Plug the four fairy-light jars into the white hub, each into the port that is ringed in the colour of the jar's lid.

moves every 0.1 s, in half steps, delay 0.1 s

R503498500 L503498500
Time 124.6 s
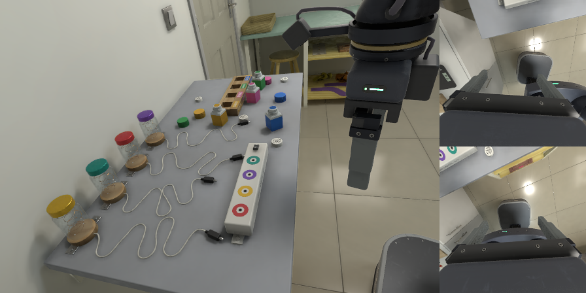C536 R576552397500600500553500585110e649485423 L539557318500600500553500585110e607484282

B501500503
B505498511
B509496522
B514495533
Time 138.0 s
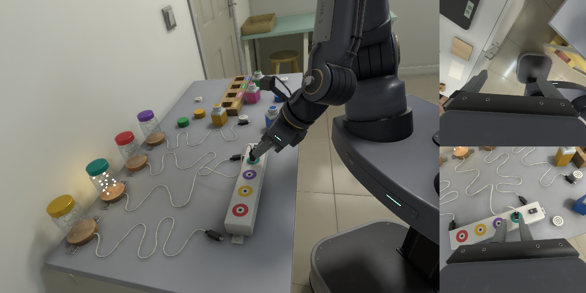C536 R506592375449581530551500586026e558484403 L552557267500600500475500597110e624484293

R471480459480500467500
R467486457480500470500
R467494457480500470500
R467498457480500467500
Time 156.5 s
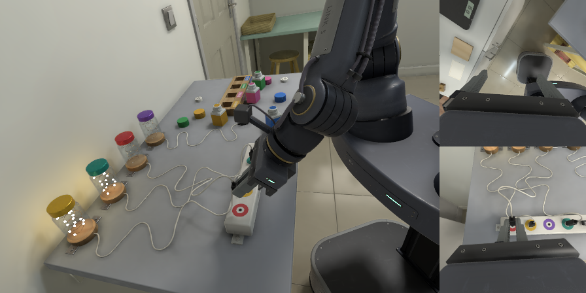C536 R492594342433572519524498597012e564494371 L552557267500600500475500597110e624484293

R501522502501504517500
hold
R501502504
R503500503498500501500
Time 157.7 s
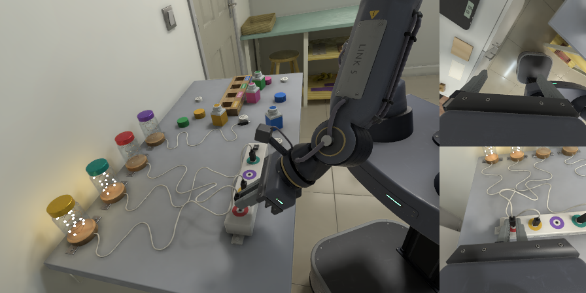C536 R492599342426564521527500596012e568498364 L552557267500600500475500597110e624484293

R500510503
R503510503
R503510503
R501514502
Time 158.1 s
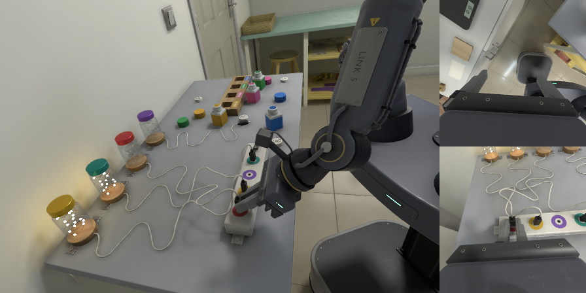C536 R492601342426564521527500596012e568499362 L552557267500600500475500597110e624484293

R501518502499500498500
R501520502
R501524502
hold
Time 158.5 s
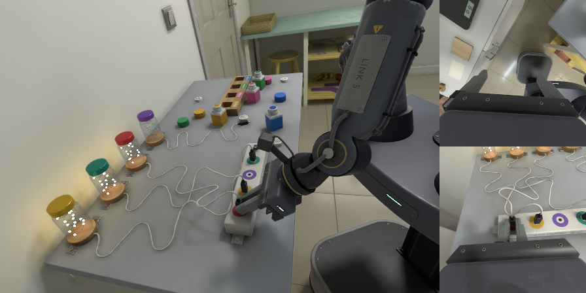C536 R492603342425563521527500596012e568501360 L552557267500600500475500597110e624484293

hold
hold
R501508502
R501498502
R501496502
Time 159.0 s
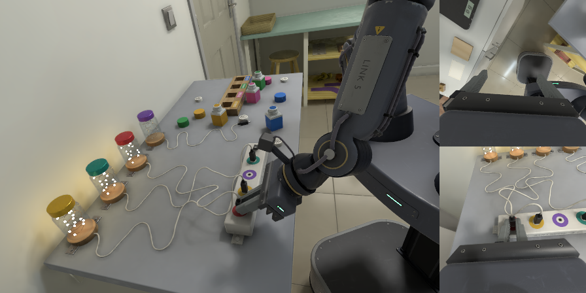C536 R492603342425563521527500596012e568500361 L552557267500600500475500597110e624484293

hold
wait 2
R503496500500500500510
hold
R503498500
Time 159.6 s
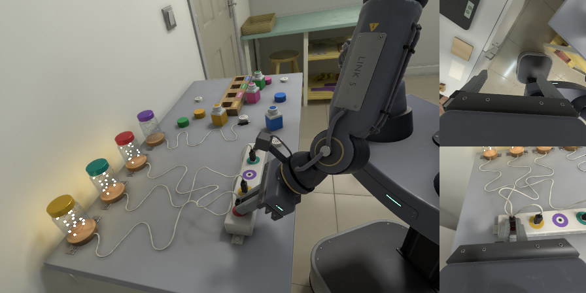C536 R492603342426565521527500596012e567500361 L552557267500600500475500597110e624484293

hold
hold
R503498503
R510490502
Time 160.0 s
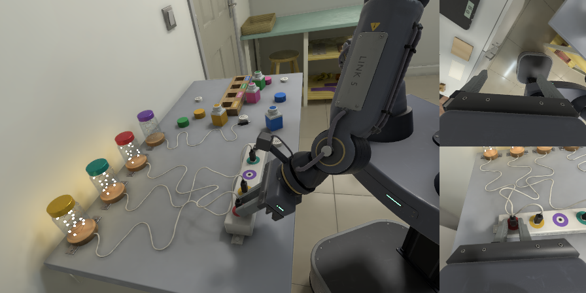C536 R492602342426564521527500596022e568500361 L552557267500600500475500597110e624484293

R518476503
R527456517499498493500
R528442537500494487500
R517444567497492481500
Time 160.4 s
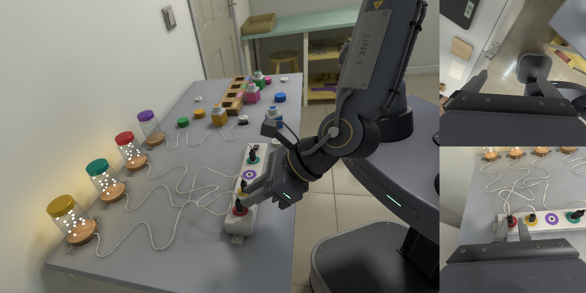C536 R497594345429568519525499597022e569492372 L552557267500600500475500597110e624484293

R505458590498490478500
R500470602498490476500
R497482602498490476500
R497488605499492477500
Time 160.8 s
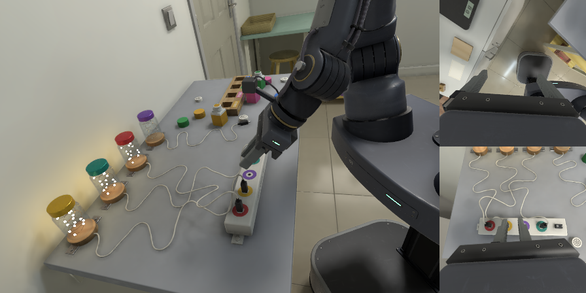C536 R497587366441580512516497599022e565482400 L552557267500600500475500597110e624484293

R498494606501492476500
R498498606499490474500
R496500608498490476500
R499504608499490477500
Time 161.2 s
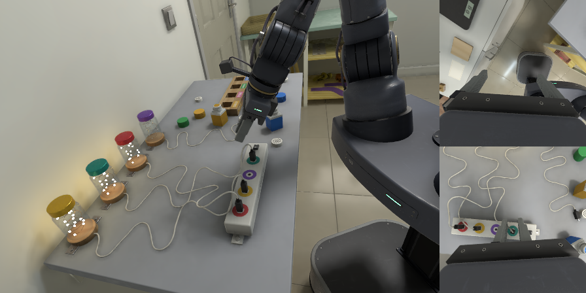C536 R496586392458590507508496600022e565481424 L552557267500600500475500597110e624484293

R501508607501488476500
R499512605499488474500
R500514602498490476500
R501518604499490477500
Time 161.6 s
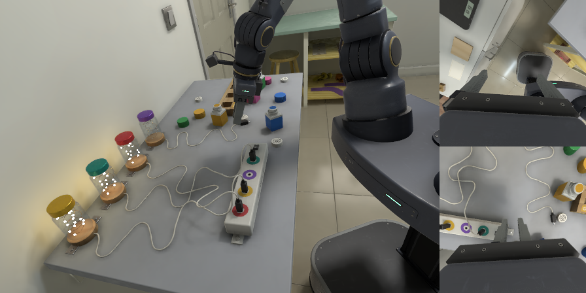C536 R495589412473596504501496600022e567483435 L552557267500600500475500597110e624484293

R501522604501488476500
R502526602499488474500
R503530594498488476500
R503536581499488477500
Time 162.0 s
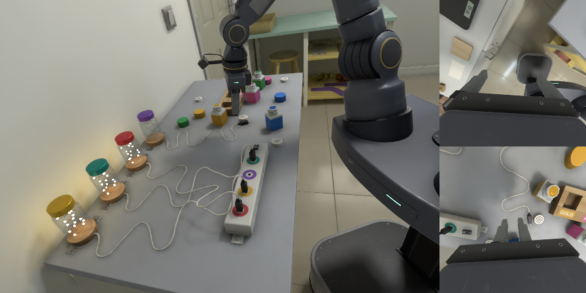C536 R495595434491600501492498600022e560485436 L552557267500600500475500597110e624484293

R503536563500490479500
R502530537500492482500
R501522517500494487500
R502510506
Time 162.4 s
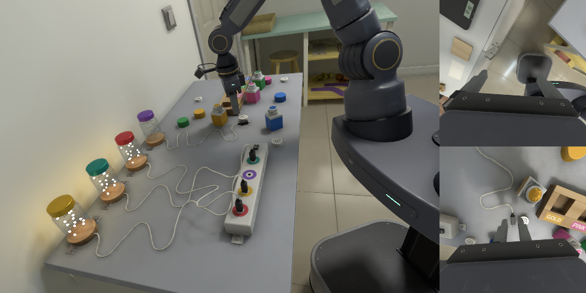C536 R495601443505600500486500599022e549489435 L552557267500600500475500597110e624484293

hold
hold
hold
R502506499500500500496
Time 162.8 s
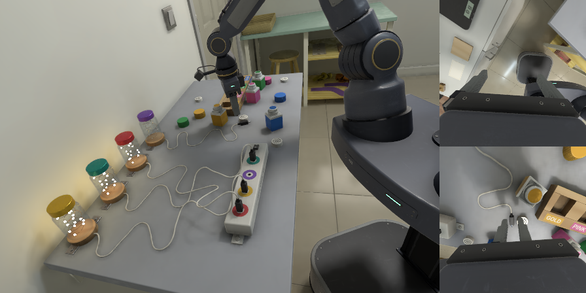C536 R496602443505600500485500599022e549489435 L552557267500600500475500597110e624484293

R502516499500502500500
R503526497
R503532497500502500500
R503532497500502500500
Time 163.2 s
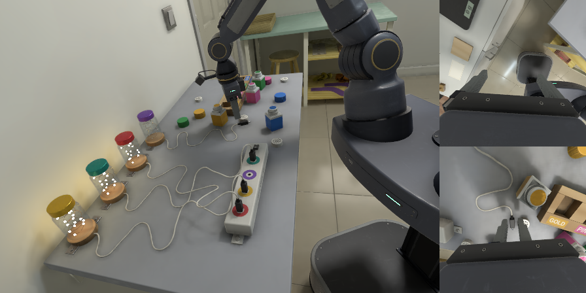C536 R496608443505600500487500599022e545491435 L552557267500600500475500597110e624484293

R502528499500502500500
R502524499
R502518499
R502512499
